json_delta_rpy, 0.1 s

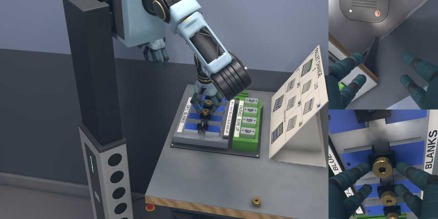R 268 -151 51, 11 8 -99, -59 80 -1, 34, tips 18 -25 131, 19 25 131, -19 25 131, -19 -25 131. L 242 182 104, 0 0 -100, -8 100 0, 52, tips 19 34 131, 19 -34 131, -19 -34 131, -19 34 131. Base. Camera -548 -1219 922, 42 72 -55, 85 -52 -3

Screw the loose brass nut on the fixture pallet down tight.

{"right": {"position": {"x": -3.7, "y": 0.8, "z": -0.6}, "rotation": {"roll": -0.1, "pitch": -0.3, "yaw": 12.0}}}
